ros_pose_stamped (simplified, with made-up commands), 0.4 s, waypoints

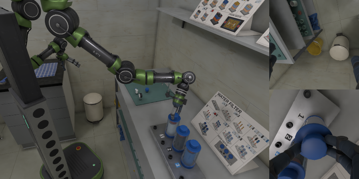R 446 -682 206, -1 0 -100, 99 15 -1, 38, tips 0 -29 145, 12 26 146, -12 26 146. L 301 254 237, 41 -17 -90, -51 78 -37, 126, tips 0 75 145, 12 -74 147, -12 -74 147. Base. Camera -282 -987 883, 62 55 -56, 68 -73 4
right_pose: {position: {x: 0.4461, y: -0.6818, z: 0.2063}, orientation: {x: -0.653, y: -0.758, z: 0.002, w: 0.004}}
right_gripper: {position: 0.0382}
right_thumb: {thumb_x: 0.0000, thumb_y: -0.0291, thumb_z: 0.1454}
right_index: {index_x: 0.0115, index_y: 0.0261, index_z: 0.1463}
right_middle: {middle_x: -0.0115, middle_y: 0.0263, middle_z: 0.1464}
left_pose: {position: {x: 0.3011, y: 0.2543, z: 0.2366}, orientation: {x: -0.300, y: 0.927, z: -0.146, w: 0.171}}
left_gripper: {position: 0.1261}
left_thumb: {thumb_x: 0.0000, thumb_y: 0.0752, thumb_z: 0.1454}
left_index: {index_x: 0.0115, index_y: -0.0741, index_z: 0.1465}
left_middle: {middle_x: -0.0115, middle_y: -0.0741, middle_z: 0.1465}
base: {forward: 0.0000, left: 0.0000, turn_left: 0.000}

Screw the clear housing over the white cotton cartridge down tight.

right_pose: {position: {x: 0.4461, y: -0.6816, z: 0.2067}, orientation: {x: -0.383, y: -0.924, z: 0.001, w: 0.002}}
right_gripper: {position: 0.0494}
right_thumb: {thumb_x: 0.0000, thumb_y: -0.0349, thumb_z: 0.1454}
right_index: {index_x: 0.0115, index_y: 0.0312, index_z: 0.1463}
right_middle: {middle_x: -0.0115, middle_y: 0.0314, middle_z: 0.1464}
left_pose: {position: {x: 0.3010, y: 0.2544, z: 0.2365}, orientation: {x: -0.300, y: 0.927, z: -0.146, w: 0.172}}
